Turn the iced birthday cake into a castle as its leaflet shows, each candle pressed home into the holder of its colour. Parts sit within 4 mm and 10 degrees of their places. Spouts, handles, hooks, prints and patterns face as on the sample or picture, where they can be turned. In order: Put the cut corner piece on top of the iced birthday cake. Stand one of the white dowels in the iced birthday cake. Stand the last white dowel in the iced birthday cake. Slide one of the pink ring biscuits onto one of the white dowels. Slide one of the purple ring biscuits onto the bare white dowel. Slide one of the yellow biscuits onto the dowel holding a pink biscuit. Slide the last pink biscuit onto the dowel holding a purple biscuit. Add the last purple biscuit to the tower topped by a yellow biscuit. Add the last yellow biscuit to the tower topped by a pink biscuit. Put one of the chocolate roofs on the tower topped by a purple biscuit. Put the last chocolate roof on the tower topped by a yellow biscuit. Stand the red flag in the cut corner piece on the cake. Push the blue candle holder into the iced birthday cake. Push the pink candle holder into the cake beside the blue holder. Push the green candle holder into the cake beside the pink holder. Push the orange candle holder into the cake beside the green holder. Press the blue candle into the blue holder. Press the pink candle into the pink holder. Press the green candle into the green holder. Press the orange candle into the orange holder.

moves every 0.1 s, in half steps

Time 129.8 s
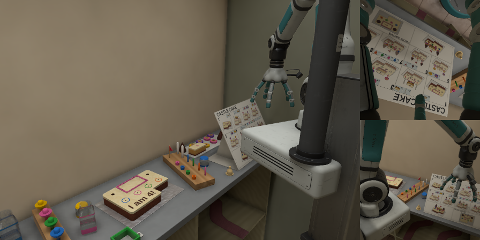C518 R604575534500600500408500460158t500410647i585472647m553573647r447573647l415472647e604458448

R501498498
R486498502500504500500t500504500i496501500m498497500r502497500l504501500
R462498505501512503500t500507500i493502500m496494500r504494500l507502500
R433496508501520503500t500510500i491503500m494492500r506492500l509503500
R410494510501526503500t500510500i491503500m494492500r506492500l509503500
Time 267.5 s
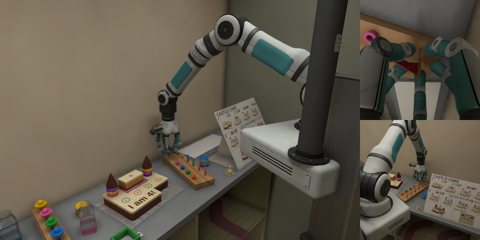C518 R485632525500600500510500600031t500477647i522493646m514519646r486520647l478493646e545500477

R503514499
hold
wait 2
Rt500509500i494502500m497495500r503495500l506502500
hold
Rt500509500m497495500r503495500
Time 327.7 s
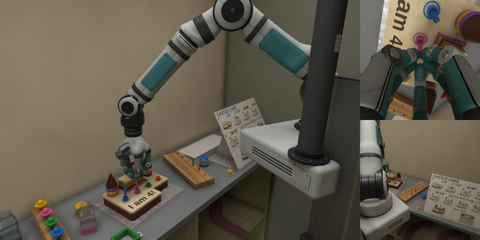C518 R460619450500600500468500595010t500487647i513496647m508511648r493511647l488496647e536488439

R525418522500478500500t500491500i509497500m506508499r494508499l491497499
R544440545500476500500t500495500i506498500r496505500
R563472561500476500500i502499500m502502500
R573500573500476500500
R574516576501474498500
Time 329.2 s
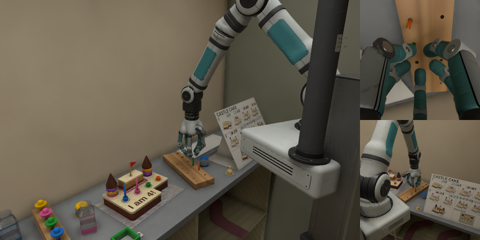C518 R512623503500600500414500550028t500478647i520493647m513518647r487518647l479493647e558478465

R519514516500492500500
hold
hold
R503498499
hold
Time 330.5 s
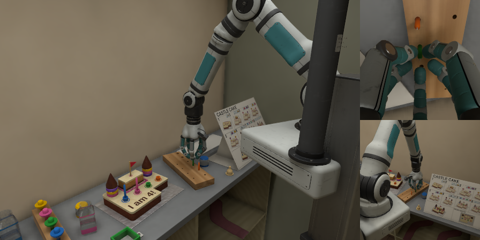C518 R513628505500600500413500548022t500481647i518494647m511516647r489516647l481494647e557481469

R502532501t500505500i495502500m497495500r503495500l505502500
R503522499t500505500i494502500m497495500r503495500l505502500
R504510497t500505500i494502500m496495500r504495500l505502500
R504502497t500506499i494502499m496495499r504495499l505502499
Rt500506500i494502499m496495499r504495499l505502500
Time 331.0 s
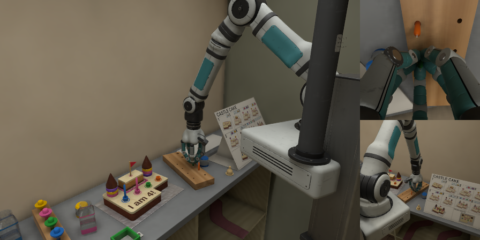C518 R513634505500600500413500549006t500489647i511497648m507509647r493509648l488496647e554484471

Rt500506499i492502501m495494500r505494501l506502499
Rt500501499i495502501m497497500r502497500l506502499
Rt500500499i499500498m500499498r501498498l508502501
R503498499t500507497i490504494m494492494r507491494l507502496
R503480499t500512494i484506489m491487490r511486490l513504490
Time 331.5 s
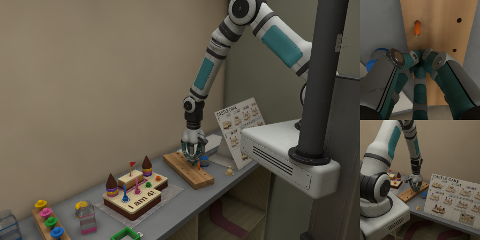C518 R513633506500600500413500549003t500491647i509497649m506508648r495508649l491497649e554484471

R503456499t500513493i480507488m489485489r512484489l515505487
R502430496t500511494i484506490m491487491r510486490l513504490
R496414491t500510494
R474418471l513504492
R454434450t500511494i483506489m490486490r511485489l514504491
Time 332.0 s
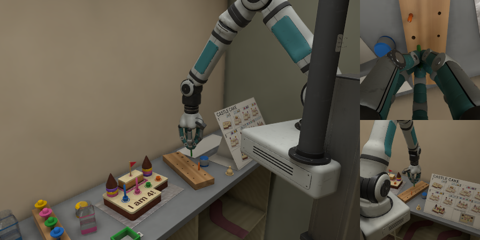C518 R509614501500600500413500549002t500491647i508497649m505507648r495508649l491497647e561474463

R437458434t500513493i481506488m489485489r512484488l516505490
R428482425i480507487m489485488r513483487l517505489
R425498422t500514492m489484488l518506488
R425504422
R426506420r514482486
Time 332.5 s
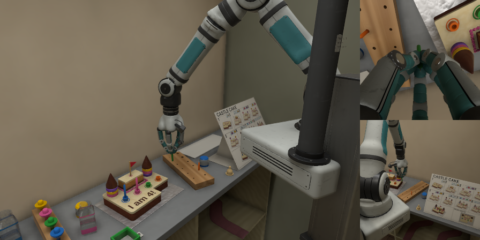C518 R488611481500600500413500549002t500492647i508497649m505507648r495508649l491497647e554475453

R426506420
R427506423
R430506426
R445512441
R463514459
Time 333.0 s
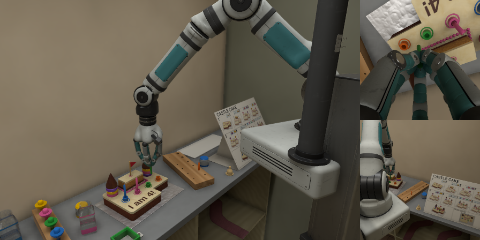C518 R470614462500600500413500549001t500492647i508497649m505507648r495508649l491497647e543482445

R483508480
R498502495
hold
R503498499
R501498498i479507486r514483486l517505488
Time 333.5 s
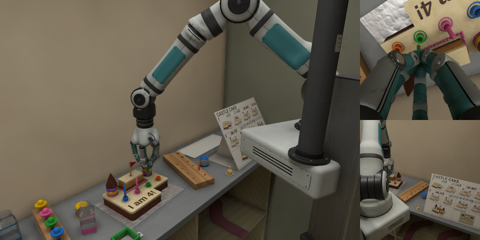C518 R468615460500600500413500549001t500492647i508497649m505507648r495508649l491497647e542483444

R501508498
R502520496
R502524496
R501524498
R503524499
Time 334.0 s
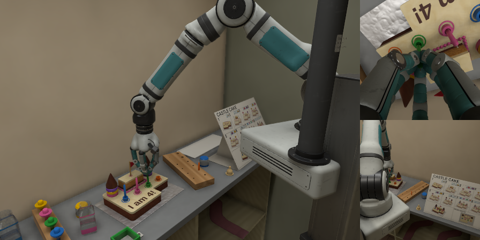C518 R468621460500600500413500549001t500492647i508497649m505507648r495508649l491497647e539486444

R504522500
R506516501
R506512501
hold
hold
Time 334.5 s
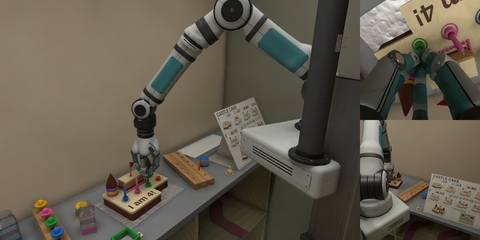C518 R468624460499600500413500549001t500492647i508497649m505507648r495508649l491497647e537488445

Rt500510494i484506490m491488491r510487490l513503492
R504500500t500504498i494502497m497496497r504495497l505501497
Rt500499500i500500499m500501500r500500499l499500500
Ri501500499r500501499
Rt500499500i501500499m501500500r500501499
R504496497i501500499m501500499r500501499l500500499
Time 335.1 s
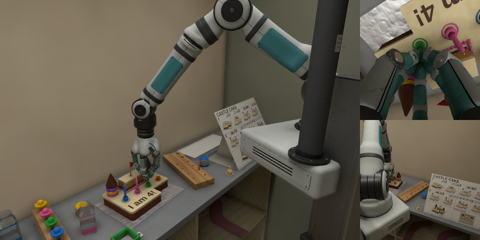C518 R468624460500600500413500549006t500490648i510496648m506509648r494509648l489497647e538488445

R504476497t500497499i503499499m502502499r498502499l497499499
R504450500500502500500t500493499i507498499m504505499r496505499l494498499
R512426506502504501500t500490499i508497499m505508499r494507499l491497500
R524420514500506500500t500491500i509497500m505508500r494507500l490497500
R547442531500506500500t500495500i506498500r496505500l494498500
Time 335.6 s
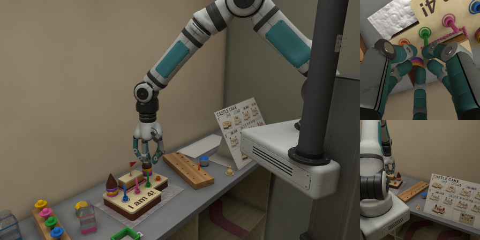C518 R471611462500600500414500551022t500480647i517494647m511515646r489515647l481494646e545480444

R569474546500506500500l498499500
R581502552500506500500m501501500
R584520556501506498500
R584528556501506498500
R582530555500506500500
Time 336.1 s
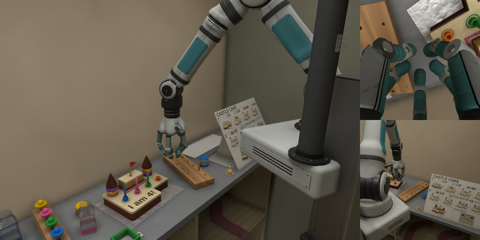C518 R493613478500600500417500556028t500478647i521493647m513518647r487518647l479493646e555473450

R585530554500506500500
R585532554500506500500
R582532555501506498500
R579532552503506499500r500499500
R563530539
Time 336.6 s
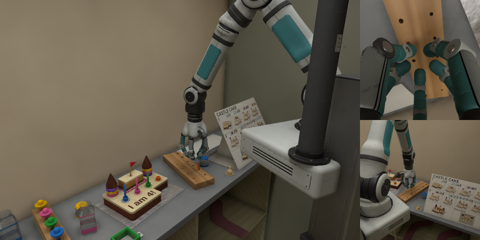C518 R515622492500600500421500561028t500478647i521493647m513518647r487518647l479493646e560473459

R541526525500502500500
R519516512
hold
R503498499
hold
hold
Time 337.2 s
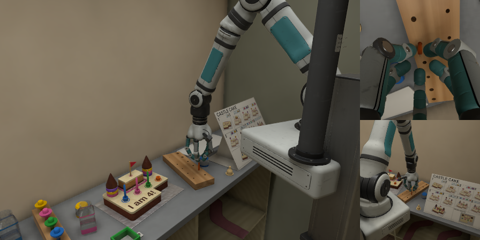C518 R518625495500600500421500561027t500478647i521493647m513518647r487517647l479493646e561475463

hold
R502514501t500504500i496502500m498497500r503497500l503501500
R501530503t500505500i495502500m497496500r504496500l504501500
R501536503t500505500i495502500m497496500r504496500l504501500
R502532501t500505500i494502500m497496500r504495500l505501500
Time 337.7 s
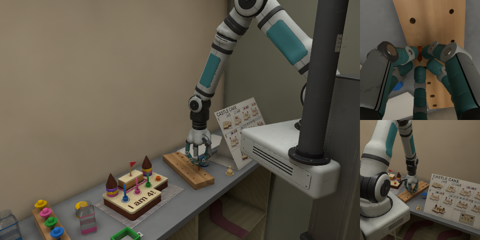C518 R518631496500600500421500561018t500483647i516495647m510514647r490514647l483494647e557478466

R504522497t500505500i494502500m497496500r503495500l505501500
R504510497t500505500i494502500m497495500r503495500l505502500
Rt500506500i494502499m497495500r504495499l505502500
Rt500506500i493502500m496495500r504495500l505502500
Rt500506499i492502501m496495499r505494501l506502499
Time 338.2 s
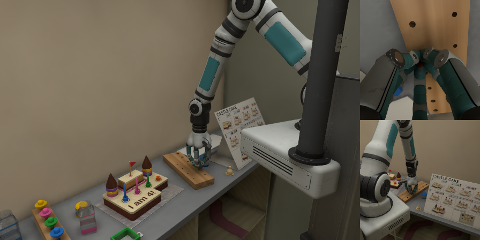C518 R518634495500600500421500561005t500490648i510496649m507509648r494509649l488496648e556480467

Rt500501499i494502501m495493501r503496500l507502499
R503500499i499501497m497495500r501498497l508502501
R503498499t500506497i492503496m496494495r505492496l509503499
R503482499t500511495i485506492m492490490r510488493l510504492
R503462499t500515492i479508488m489485486r513483489l516506486
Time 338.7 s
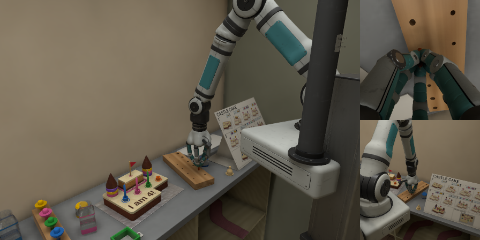C518 R518631496500600500421500561002t500491647i508497650m506508649r495508650l491498649e557479466

R500444496t500511494i482506489m490487489r511485490l513504488
R493438492i483506490l513503491
R468448479r511486490
R441466466
R423478454
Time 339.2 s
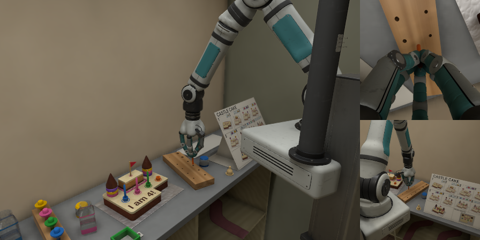C518 R509618490500600500421500561002t500492647i508497650m505508648r494508650l491497647e560473459

R416484448500502500500
R416484448
R416484448
R415484450i482506489m491486490r513485489
R419486452i483506490r512486490l513504492
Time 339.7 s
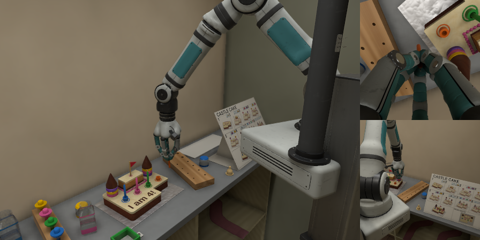C518 R485615476500600500421500562002t500491647i508497650m505507648r495508650l491497647e551477451

R437494461
R460504473m491487491
R482504486m491487490
hold
hold
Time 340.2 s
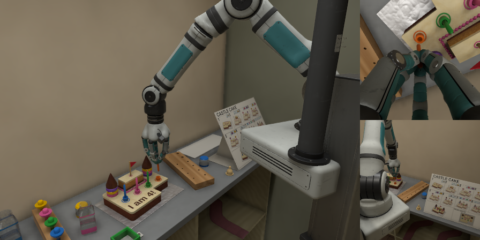C518 R477615471500600500421500562002t500492647i508497650m505507648r495508650l491497647e546480449

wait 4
Rr513486489l512503492
hold
hold
R502508496504500506500
R505520496505498512500
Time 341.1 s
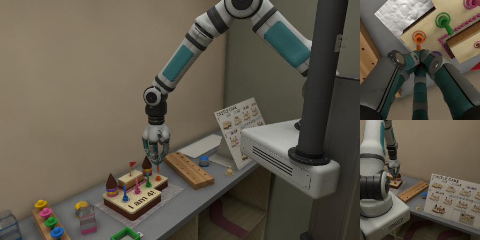C518 R477617471497600502421497562002t500492647i508497650m506507648r495508650l491497647e546480448

R504524497502498510500
R503522499500500504500
R503524499
R503524499
R503518499
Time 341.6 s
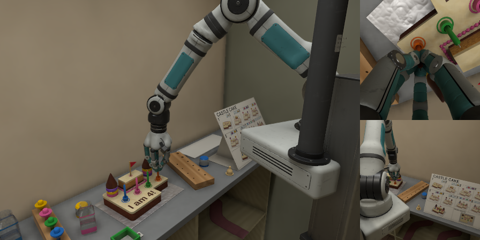C518 R477624471494600502421494561002t500492647i508497650m506507648r495508650l491497647e544483449

R503510499
Ri482508489m490486490r514486489
Rt500511493i480508487m489485488r515484487l514504491
R503504499t501512493i478509486m488483487r516483486l515504491
Rt501513493i478509485m487483486r516482485l516504490
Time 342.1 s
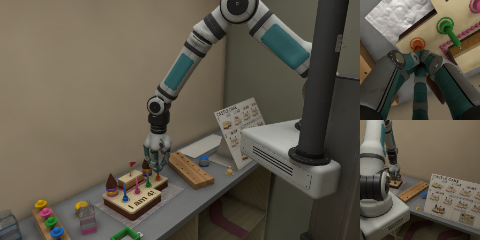C518 R476624471494600502421494561002t500492647i508497650m505507648r495508650l491497647e543483449

Rt500510495i483507490m490487490r512486490l512503493
R504502500t500503498i494502497m497495497r504495497l504501498
R504500500t500499500i501500499m501500500r500500499l499500500
Rm501501500r500501499
Rt500499499i501500498r500501498l499500499
Ri501500498m500501499r499501498
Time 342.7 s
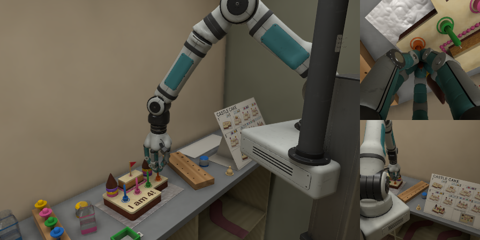C518 R476624471494600502421494561005t500490647i510497649m507509648r494509649l489497647e543483449

R504494497t500497500i503499499m501502500r498503499l497499500
R504472497t500493500i508497498m504505499r495506498l495498500
R502446501t500490500i509497499m505507499r494507499l492497500
R495418506t500490500i510497499m506508499r494507499l490496500
R487402512t500490500i510497500m506508500r494507500l489496500
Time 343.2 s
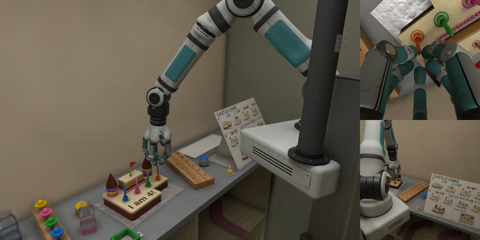C518 R476614472494600502421494561023t500480647i518494647m511515647r488516647l482494647e548478448

R477396520t500490500i510497500m506509500r494508500l489496500
R469400525i508498500m505507500l492497500
R466404527l496499500
R468412527
R476434521
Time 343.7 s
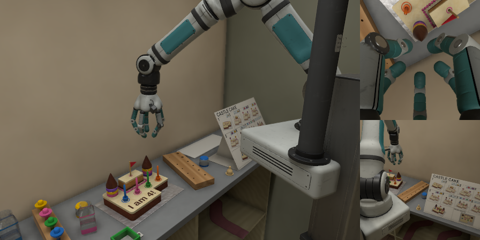C518 R467588478494600502421494561043t500470647i528491646m517524647r483524647l472491647e555473447

R482460513
R493482505
hold
hold
hold
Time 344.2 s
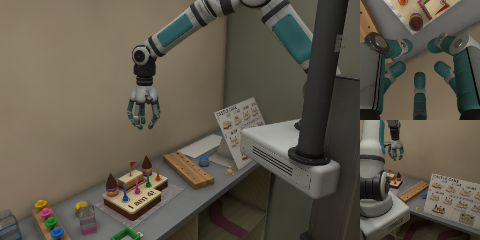C518 R465582480494600502421494561043t500470647i528491646m518524647r482524647l472491647e554473448

hold
hold
hold
hold
hold
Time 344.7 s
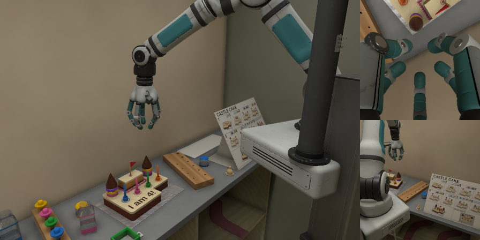C518 R465582480494600502421494561043t500470647i528491646m518524647r482524647l472491647e554473448

done
